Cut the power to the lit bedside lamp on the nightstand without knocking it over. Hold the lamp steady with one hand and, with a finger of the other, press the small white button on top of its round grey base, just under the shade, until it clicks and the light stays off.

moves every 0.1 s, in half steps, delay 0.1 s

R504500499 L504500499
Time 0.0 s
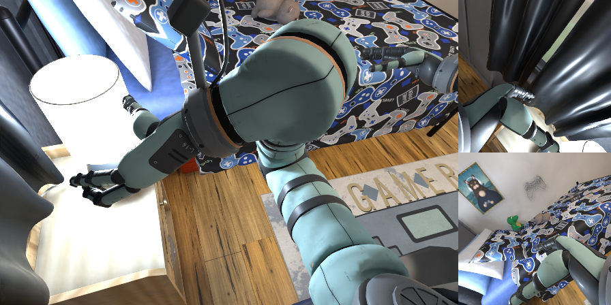C552 R571567365406525524530523593081t513490603i518589604m503590605e675532349 L468554295425537554539458582081t513510603i518411604m503411605e530593320

R503510500e475510511 L503508500e510506504
R503528503e473536521 L501524504e537504522
R503544506497500500500e475560531 L503538506497500500500e546508536
R501554507e473572536 L504550507e544512538
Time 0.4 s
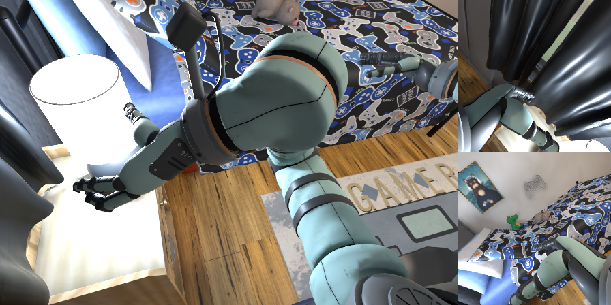C552 R571573365406526523530524592081t513490603i518589604m503590605e675540352 L467560296425538554539459582081t513510603i518411604m503410605e539594325

R501554504e469572537 L503552503e527520532
R503544497e471564533 L503544497e453550522
R504534496e472558531 L504534499503500500500e373580507
R501530496e472558528 L503530500e340580491
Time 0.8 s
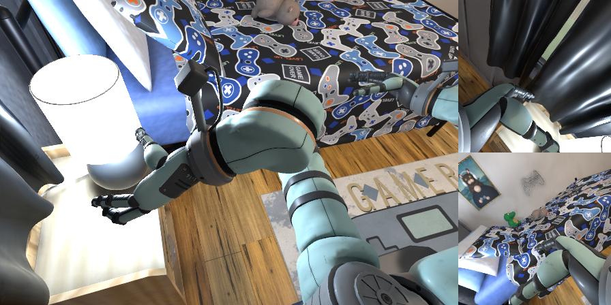C552 R571583365406526523530524592081t513490603i518589604m503590605e674552357 L467569297425538554539459582081t513510603i518411604m503410605e539600330

R503520494501500501500e472550528 L503518491e347550487
R506502494504500501500e475530520 L506500486500498503500e401514492
R507492496e475510511 L507490487e463502495
Le491508492
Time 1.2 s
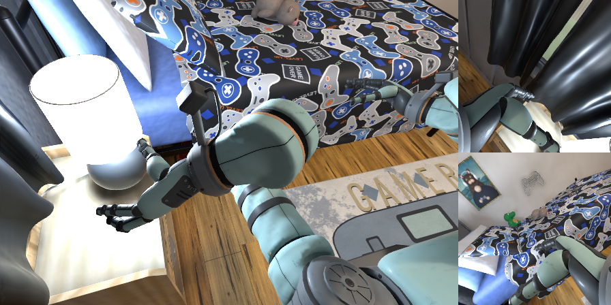C552 R571586365406525524530523593081t513490603i518589604m503590605e673562361 L467572296424537554538459583081t513510603i518411604m503410605e511608330

hold
hold
Rt500504501i501506497m500496500 L501502504
Rt499509501i501507497m500485501
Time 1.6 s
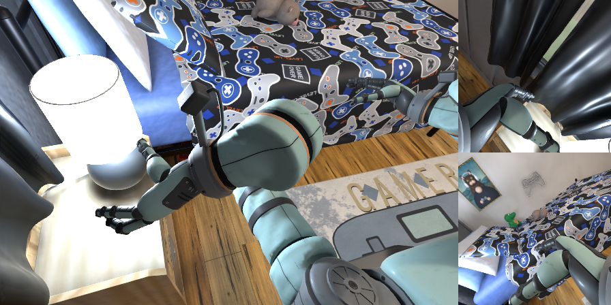C552 R571586364406525524530523593081t513490603i518589604m503590605e673562361 L467572295424537554538458582081t513510603i518411604m503410605e511609329

Rt498520503i502506498m500485501
Rt498527502i502506497m499490502
Rt500529499i502506497m500486498
R503502500t503529496i501506497m500486498
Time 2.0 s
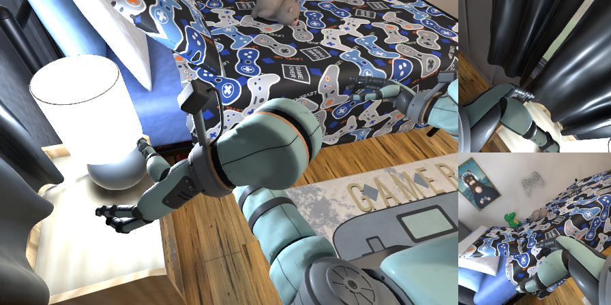C552 R571586364406525524530523593061t511511606i520596601m503575607e673562361 L467572296424537554538458582081t513510603i518411604m503410605e511609329

Rt504528492i501507495m501486497
Rt505526489i500506496m501487496
Rt505524486i500505496m501487495
Rt505522483i500506496m500487494
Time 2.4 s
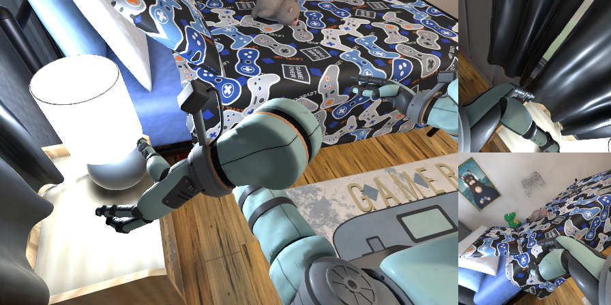C552 R571586364406525524530523593018t516548596i520602598m504555602e673563361 L467572296424537554538458582081t513510603i518411604m503410605e511609329

Rt505519481m500488493
Rt504516483i501505496m500489493
Rt503510488i501505496m500489492
Ri501505496m500490492
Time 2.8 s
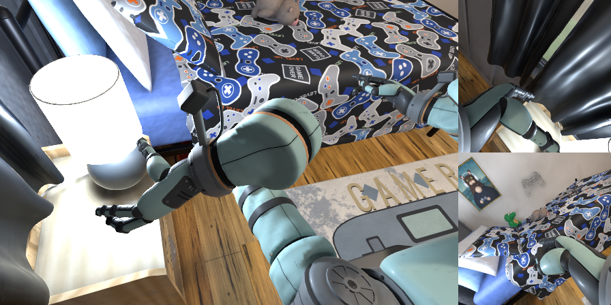C552 R571586364406525524530523593000t521568576i521606595m504541593e673563361 L467572296424537554538459582081t513510603i518411604m503410605e511609329

R497504494501496501500m500491491e468522516 L497498503500502500500t500495501i500505501m500506500
R487508487503492503500i500505496m500492491e458562531 L483496511499504501500t500489501i500511501m500511500
R476516482504488504500i500505496m500493491e447580537 L469498523499508504500t500489501i500512501m500512500e494528489
R466526478506484506500i500505496m500493490e441566529 L458506531499510504500t500487500i500512500m500512500e500534492
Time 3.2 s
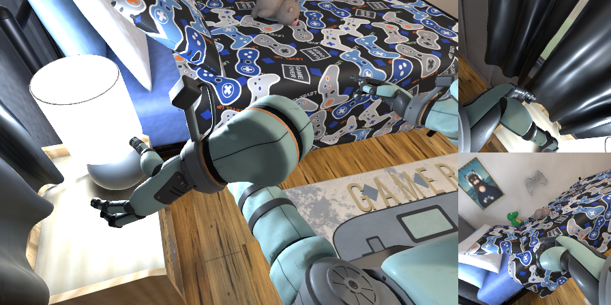C552 R569587362405524520526522594000t522570573i521610593m504531584e671569363 L464572298425537555541459582072t513503605i518419606m503418605e511609329

R455532472507480507500i501505496m500494490e435554523 L448516541500512506500t500497500i500501500m500501500e501546487
R445536465509476508500i501505495m501495490 L438526549500516508500t500488500i500507500m500504500e497562475
R439540462510474510500i501505495m501498492 L435542551502518513500t500497500i500503500m500504500
R435542461510472510500m500499494 L438560549503522517500t500497500
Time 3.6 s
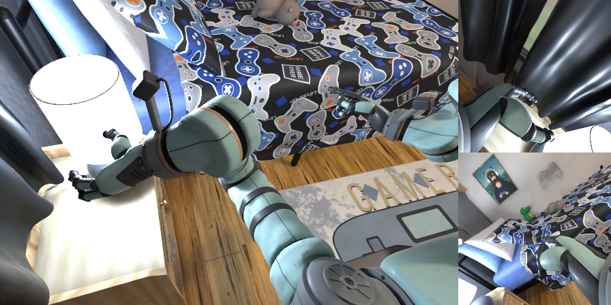C552 R555595354402517504507516598000t522570573i522616587m505524570e659585369 L449578309431533564553462576052t513492605i518428606m503426605e512621325

R432544461510470510500i500504495m500501495 L447572540504524518500t500496500i500502500m500502500
R430542459513470510500i500504495m500501496 L458580529506524523500t500486498i500508499m500504499e496628401
R432542461513472510500i500504495m500502496e426516498 L473580516506526525500t500498500i500502500m500502500e496634370
R430542462510470510500m500502496e425502496 L486574506506528525500t500504500i500499500m500501500e503620357
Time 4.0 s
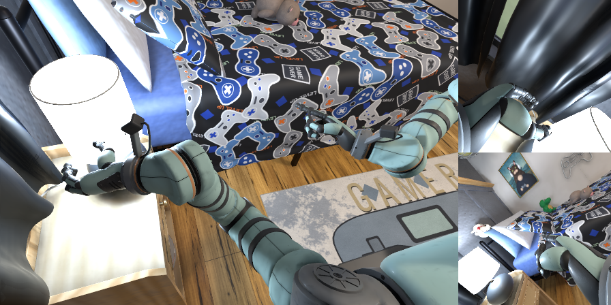C552 R540603346402512486487508599000t522570573i522618584m505525565e650593369 L440592317438522576569469565041t513485604i518433605m504430605e512640313

R430540462510470510500i501504495m500502496e422496491 L494566503507530524500i500496500e513598356
R429542464511472508500m500502496e419504488 L500560503506530523500e517576360
R426540467511470508500i500502498m500502497 L499558504507530521500e517558363
R425538468511470508500m500503497 L493556507509532520500e515542368
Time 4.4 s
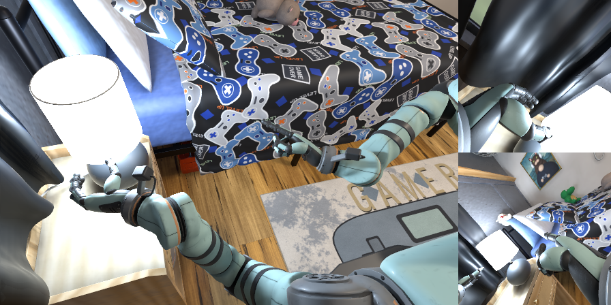C552 R524611337406507466465498594000t522570573i523622580m505527560e636593368 L438606319454509588586480547049t513491605i518430605m503430605e515661285

R428536471510472507500i500499501m500503497 L487554507509530520500e509524380
R432530472510476507500m500503497 L482554504509528520500
R439524479507478507500i500498502m500503497 L483552503507524518500
R445518488506480506500i500499501m500503497 L484546499504520516500
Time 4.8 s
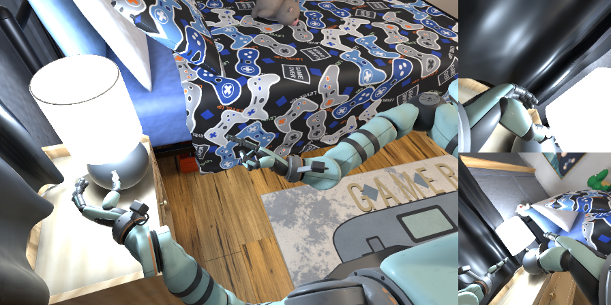C552 R507619330415505448447489584000t522570573i523621580m505531556e623600364 L435618321473498596596491526049t513492605i518430605m503430605e518667260

R455512495507486504500 L487540496504516513500
R463504497506488503500 L493532493504512510500
R476500502503492503500 L497522494501508507500
hold
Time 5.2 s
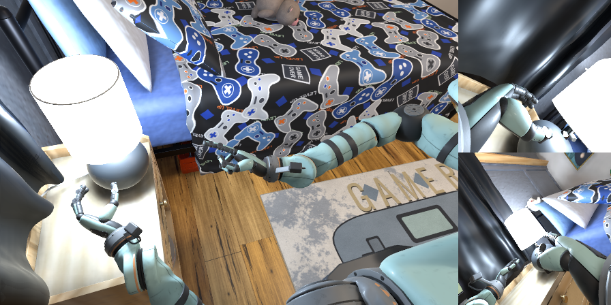C552 R497621329422504438438483577000t522570573i523620581m505534554e615605359 L432627320485493599599500515049t513492605i518430605m503430605e516665243

L503500500500502500500
hold
hold
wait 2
R506500497 L506498500
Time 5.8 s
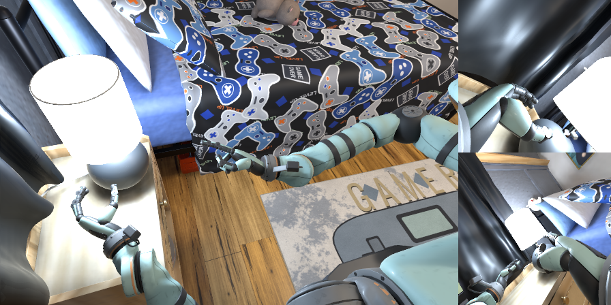C552 R497621329422504438438483577000t522570573i523620581m505534554e615605359 L432627320486493599599500514049t513492605i518430605m503430605e516665242

hold
L506498500
hold
hold
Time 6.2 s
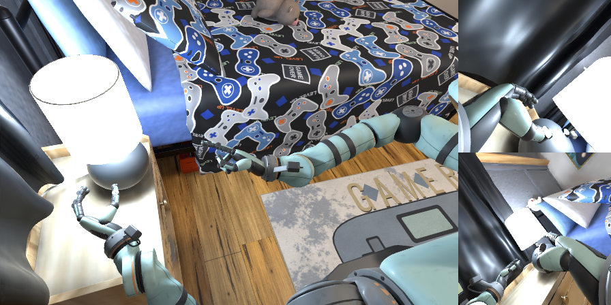C552 R497621329422504438438483577000t522570573i523620581m505534554e615605359 L433627320486493599599500514049t513492605i518430605m503430605e516665242

L503496520504500501500t500496500i500503500m500503500
L503494542507500501500t500494500i500505500m500505500
L502494558509498503500i500505500
L499492566511498503500t500496500i500502500m500501500
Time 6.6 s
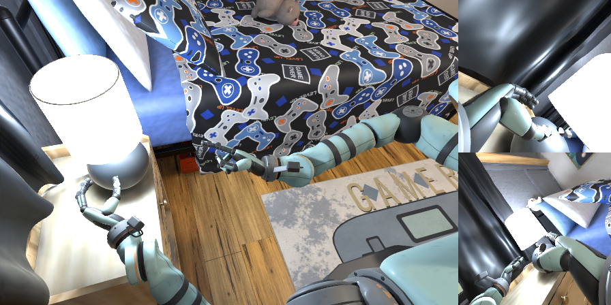C552 R497621329422504438438483577000t522570573i523620581m505534554e615605359 L432626326486490598599500515043t513488605i518433605m504433605e516666247

L496490566511498503500t500489498i500507499m500503499
L496490561510498501500t500499500i500502500m500501500
L496488555508498500500t500502500i500500501
L498488548507500501500i500498501
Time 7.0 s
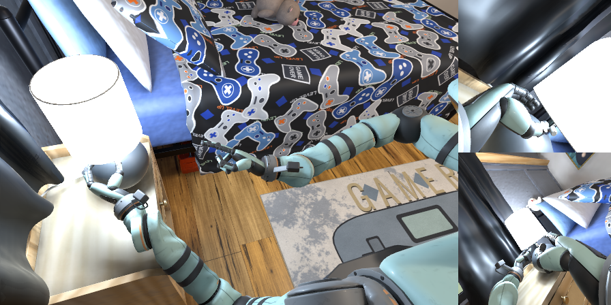C552 R497621329422504438438483577000t522570573i523620581m505534554e615605359 L431624341484481597599500516033t513482604i518437605m504435605e516666264

L497488540i500499500
L497488534t500501500
L497490528
L500490523
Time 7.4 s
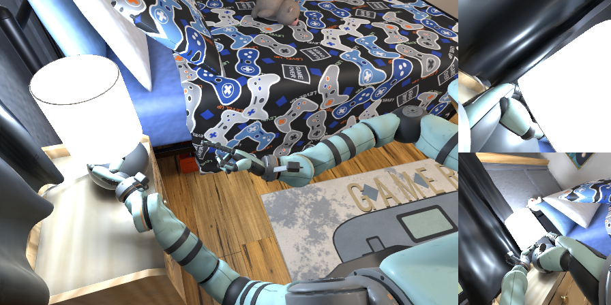C552 R497621329422504438438483577000t522570573i523620581m505534554e615605359 L429622351485479597599501516038t513486604i518436605m504435605e515664275

L502492513
hold
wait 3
L504500499t500494500i500505500m500505500
L504500496501498499500t500489500i500511500m500511500
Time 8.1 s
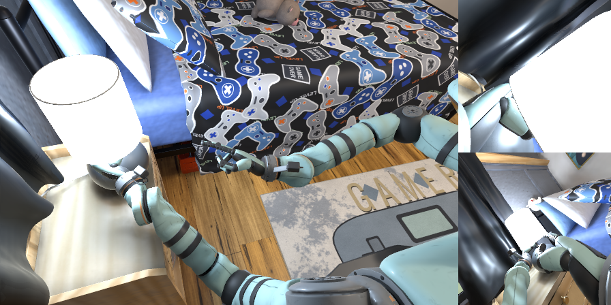C552 R497621329422504438438483577000t522570573i523620581m505534554e615605359 L429621352485479597599501516038t513486604i518436605m504435605e515663277

Lt500488500i500512500m500512500
L504498499t500497500i500504500m500503500
Lt500494498i500504498m500501499
L504498499t501485495i499510497m500503498
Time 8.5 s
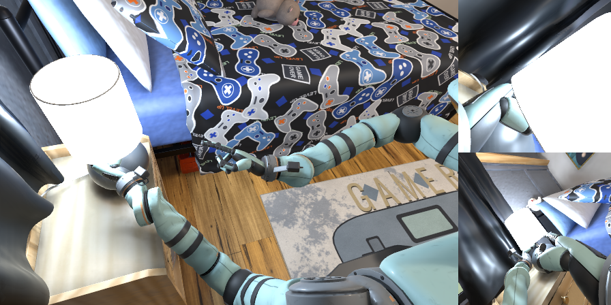C552 R497621329422504438438483577000t522570573i523620581m505534554e615605359 L429621352483479596599500517019t513476604i518445605m504444605e516663277

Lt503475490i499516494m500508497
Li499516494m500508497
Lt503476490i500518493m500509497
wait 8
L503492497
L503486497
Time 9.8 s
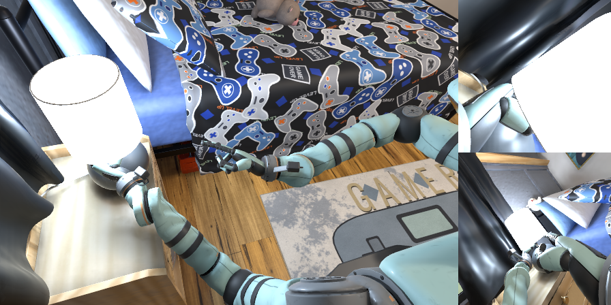C552 R497621329422504438438483577000t522570573i523620581m505534554e615605359 L429621352483479596599500517016t513474604i519446605m503445605e516663277

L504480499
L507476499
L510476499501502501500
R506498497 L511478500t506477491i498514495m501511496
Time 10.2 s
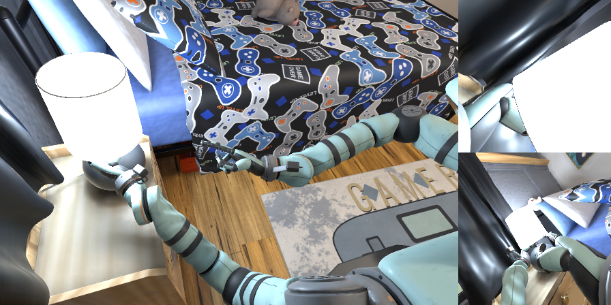C552 R497621329422504438438483577000t522570573i523620581m505534554e615605359 L429617351484479596599500517000t512464600i518455602m503448604e515663279

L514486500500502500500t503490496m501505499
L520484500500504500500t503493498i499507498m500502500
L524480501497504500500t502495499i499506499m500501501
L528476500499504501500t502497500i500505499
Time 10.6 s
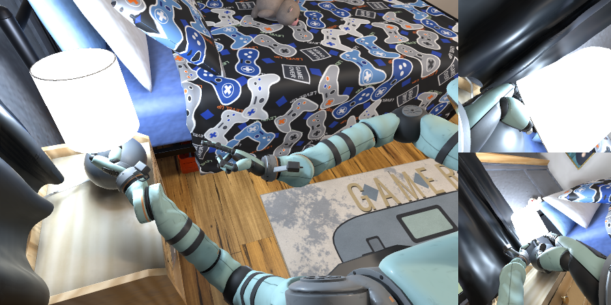C552 R497621329422504438438483577000t522570573i523620581m505534554e615605359 L432615352486478597599499515000t512460599i517455603m504454602e516663279

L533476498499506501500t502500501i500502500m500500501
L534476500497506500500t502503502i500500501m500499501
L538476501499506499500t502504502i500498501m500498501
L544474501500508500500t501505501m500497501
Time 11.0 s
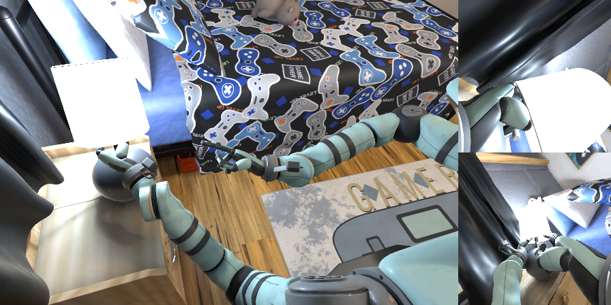C552 R497621329422504438438483577000t522570573i523620581m505534554e615605359 L439610352490479597599499511000t512463602i518454604m504454603e519663280

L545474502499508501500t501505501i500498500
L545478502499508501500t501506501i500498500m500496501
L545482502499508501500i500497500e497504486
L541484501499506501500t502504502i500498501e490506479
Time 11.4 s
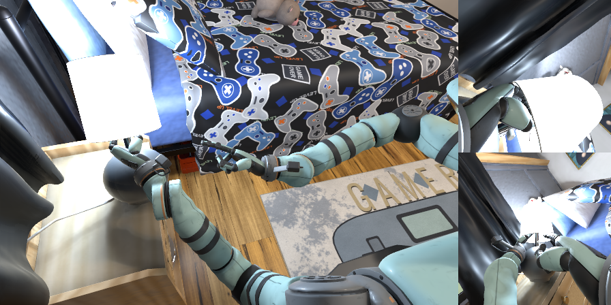C552 R497621329422504438438483577000t522570573i523620581m505534554e615605359 L447606352494478597600499506001t511466602i518453604m504453604e521664280

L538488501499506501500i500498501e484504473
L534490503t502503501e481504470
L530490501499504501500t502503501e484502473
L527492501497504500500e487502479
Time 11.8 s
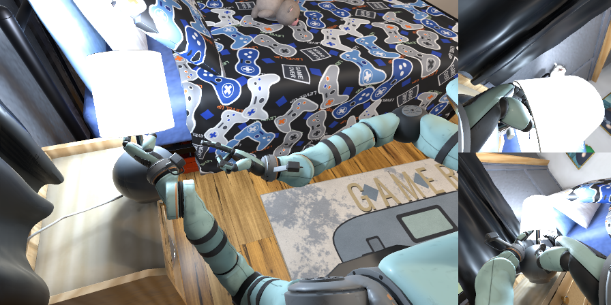C552 R497621329422504438438483577000t522570573i523620581m505534554e615605359 L456604353499479598600500501004t511468604i518450605m504453604e521665275

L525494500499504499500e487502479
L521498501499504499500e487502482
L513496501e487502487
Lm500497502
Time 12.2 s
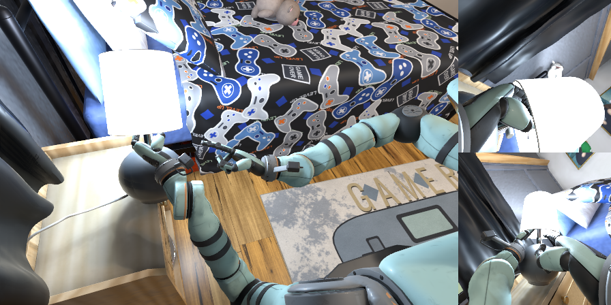C552 R497621329422504438438483577000t522570573i523620581m505534554e615605359 L460604353501479598600500499005t510469604i518450605m504453604e521666273

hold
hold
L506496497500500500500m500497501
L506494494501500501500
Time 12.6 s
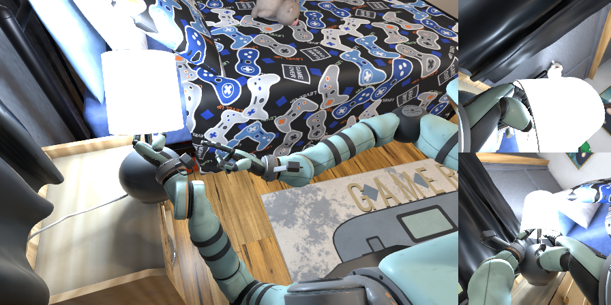C552 R497621329422504438438483577000t522570573i523620581m505534554e615605359 L460604353502479598600500498005t510469604i518450605m504453604e520666272

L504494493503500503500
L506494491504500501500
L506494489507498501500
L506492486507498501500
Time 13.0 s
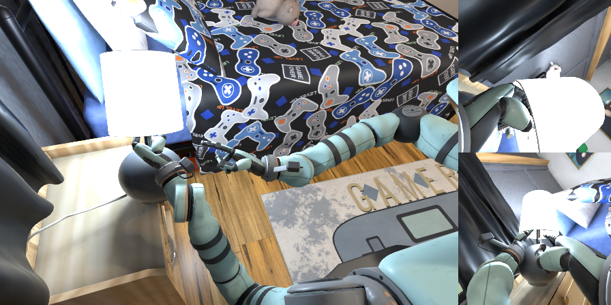C552 R497621329422504438438483577000t522570573i523620581m505534554e615605359 L460603351502475597600502498005t510469604i518450605m504453604e521666271

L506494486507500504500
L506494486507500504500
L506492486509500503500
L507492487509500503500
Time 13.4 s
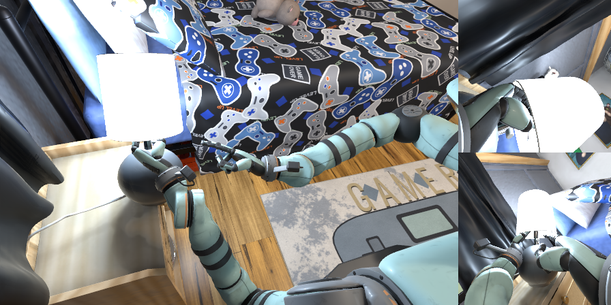C552 R497621329422504438438483577000t522570573i523620581m505534554e615605359 L460602348503469595600504499005t510469604i518450605m504453604e522667267

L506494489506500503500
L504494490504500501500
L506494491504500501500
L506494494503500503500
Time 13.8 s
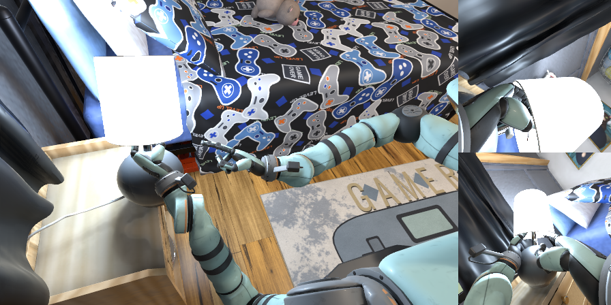C552 R497621329422504438438483577000t522570573i523620581m505534554e615605359 L461602345503464593600506499005t511469604i518450605m503453604e523668265

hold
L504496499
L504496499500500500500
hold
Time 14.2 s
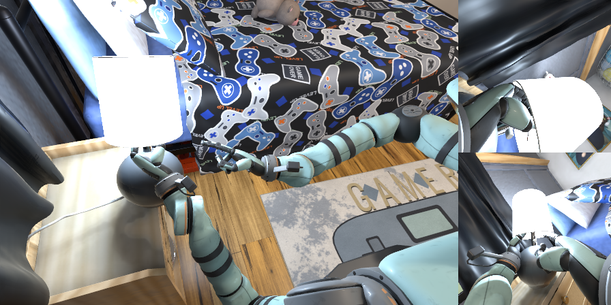C552 R497621329422504438438483577000t522570573i523620581m505534554e615605359 L461602345504463593600507499005t511469604i518450605m503453604e523668264

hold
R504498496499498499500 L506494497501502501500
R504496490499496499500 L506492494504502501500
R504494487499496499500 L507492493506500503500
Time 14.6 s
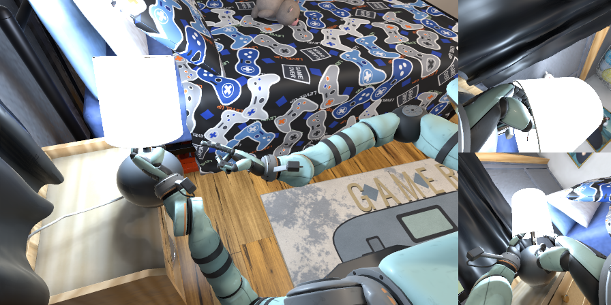C552 R497621328422504437437484576000t522570573i523620581m505534554e615605359 L461601344505462592600507498005t511469604i518450605m503453604e523668264

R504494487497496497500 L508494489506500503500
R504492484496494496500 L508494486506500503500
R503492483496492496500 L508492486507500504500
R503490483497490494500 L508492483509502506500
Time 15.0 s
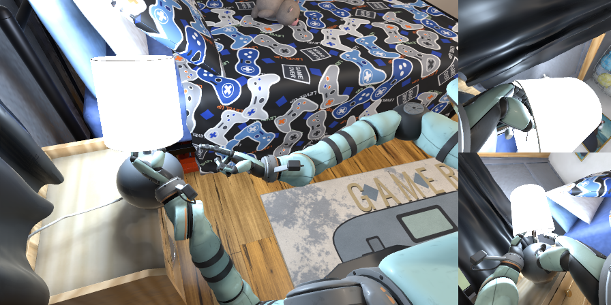C552 R497619325426505433433489574000t522570573i523620581m505534554e614603359 L462600341505456590600510499005t511469604i518450605m503453604e524668261

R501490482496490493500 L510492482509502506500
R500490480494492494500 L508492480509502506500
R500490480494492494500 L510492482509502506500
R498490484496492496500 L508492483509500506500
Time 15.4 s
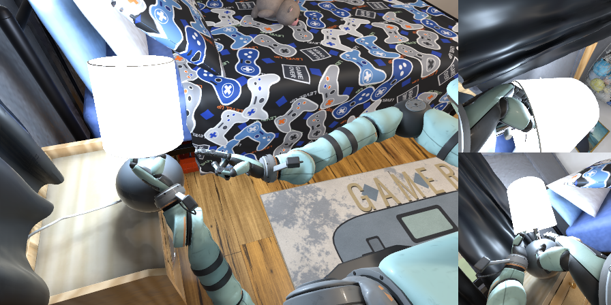C552 R496618321431506428428495569000t522570573i523620581m505534554e613600359 L463600337509451587599514498005t511469604i518450605m503453604e523668256

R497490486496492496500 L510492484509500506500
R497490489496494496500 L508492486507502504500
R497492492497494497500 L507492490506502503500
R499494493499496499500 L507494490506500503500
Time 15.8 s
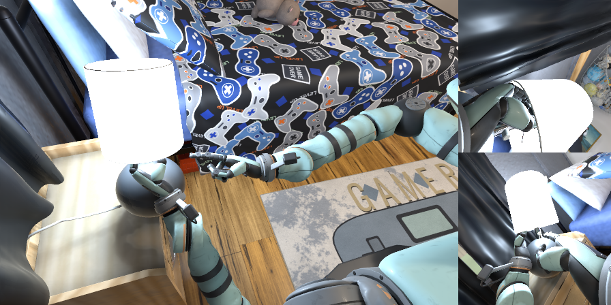C552 R495616319435505424424500565000t522570573i523620581m505534554e611599358 L464599333510446584599516498005t511469604i518450605m503454604e523668252

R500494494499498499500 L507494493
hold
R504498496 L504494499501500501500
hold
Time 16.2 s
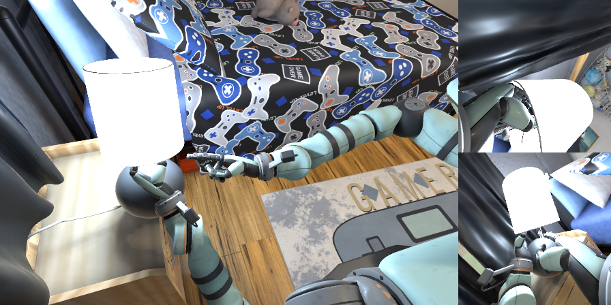C552 R494615319436505424424501564000t522570573i523620581m505534554e611599358 L464598332510445583599517499005t511469604i518450605m503454604e524668252

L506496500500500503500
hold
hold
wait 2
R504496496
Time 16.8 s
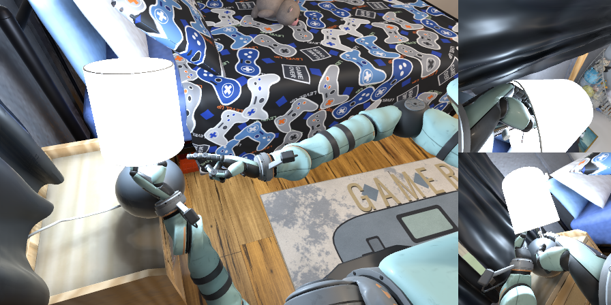C552 R494616319436505424424501565000t522570573i523620581m505534554e611599358 L464599332511444582598517499005t511469604i518450605m503454604e524668251

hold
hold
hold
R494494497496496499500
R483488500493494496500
